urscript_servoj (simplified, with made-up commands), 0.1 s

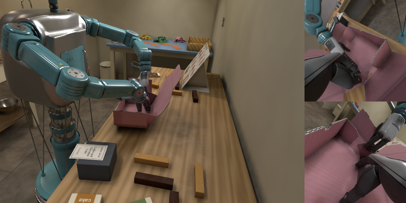R joints 74 22 -93 78 89 -38 -40, 507 -4 15, 15 2 -99, 7 100 3, 96, tips 14 -11 123, 21 105 124, 6 106 126. L joints 76 40 -86 100 75 -55 -27, 484 118 68, 17 20 -96, -12 98 18, 0, tips 15 -37 124, 23 -50 124, 4 -48 123. Torso joints 323. Base. Camera 729 -913 576, -17 87 -46, 97 22 5
right: servoj([1.2909, 0.3816, -1.6278, 1.3579, 1.5485, -0.6602, -0.6957])
right: rq_move(0)
right: set_thumb([0.014, -0.011, 0.123])
right: set_index([0.021, 0.105, 0.124])
right: set_middle([0.006, 0.106, 0.126])
left: servoj([1.3275, 0.6895, -1.5060, 1.7450, 1.3009, -0.9636, -0.4722])
left: rq_move(255)
left: set_thumb([0.015, -0.037, 0.124])
left: set_index([0.023, -0.050, 0.124])
left: set_middle([0.004, -0.048, 0.123])
set_torso([0.323])
set_base([0.000, 0.000, 0.0000])

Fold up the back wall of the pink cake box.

right: servoj([1.2946, 0.3631, -1.6410, 1.3237, 1.5327, -0.6700, -0.6697])
right: set_thumb([0.016, -0.011, 0.123])
right: set_middle([0.000, 0.101, 0.127])
left: servoj([1.3187, 0.6669, -1.5320, 1.7425, 1.2650, -0.9899, -0.4322])
left: set_thumb([0.020, -0.062, 0.113])
left: set_index([0.019, -0.035, 0.117])
left: set_middle([0.005, -0.043, 0.121])
set_base([0.000, 0.000, -0.0001])
